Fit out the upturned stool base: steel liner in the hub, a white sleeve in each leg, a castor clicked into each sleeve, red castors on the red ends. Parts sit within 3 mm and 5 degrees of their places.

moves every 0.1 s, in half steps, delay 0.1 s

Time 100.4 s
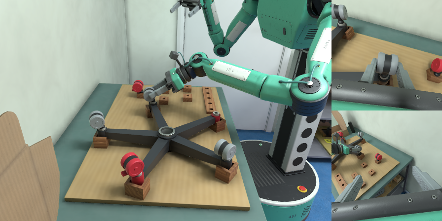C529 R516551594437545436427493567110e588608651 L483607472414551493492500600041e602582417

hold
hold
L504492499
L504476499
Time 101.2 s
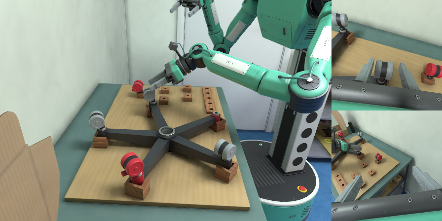C529 R516551594437545436427493568110e588608651 L482597474415552494492500600055e600579416

L482482579501508496500
L479520590499508494500
L479540592499508496500
L479548592501508496500
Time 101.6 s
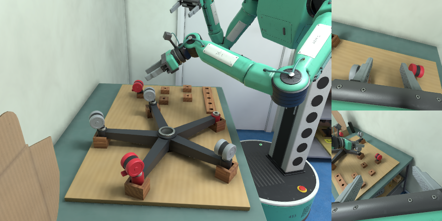C529 R516551594437545436427493568110e588608651 L478595490416555498498500600060e591578424

L480548587501508496500
L482546585499508496500
L483544580499508496500
L487534563501506496500
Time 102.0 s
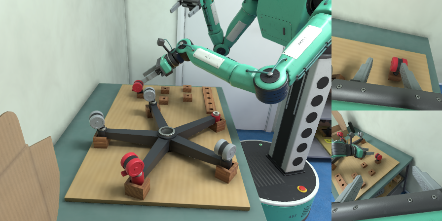C529 R516551594437545436427493568110e588608651 L473606508418557503504500600060e583582437

L492522543501504498500e487512540
L499510521
L502504508
hold
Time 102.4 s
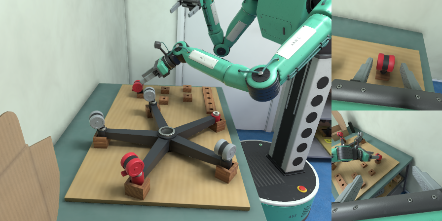C529 R516551595437545436427493568110e589608651 L472610517419559505506500600060e580585446

hold
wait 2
L503496497
L503496495
hold
